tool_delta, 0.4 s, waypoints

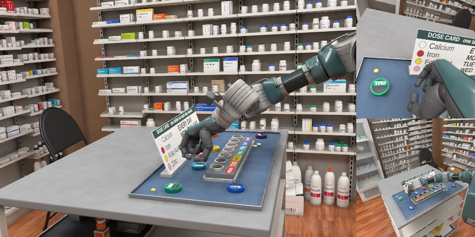R 23 322 938, -25 94 -24, -71 -1 71, 3, tips 18 33 107, 18 60 108, 6 43 72, -10 40 64, -21 39 57. Base. Camera 379, -1 21 98, 100 5 0

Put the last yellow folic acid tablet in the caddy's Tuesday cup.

R579525557500486502509t500494500i499507500m500500502r500500502l500500502 B500500500
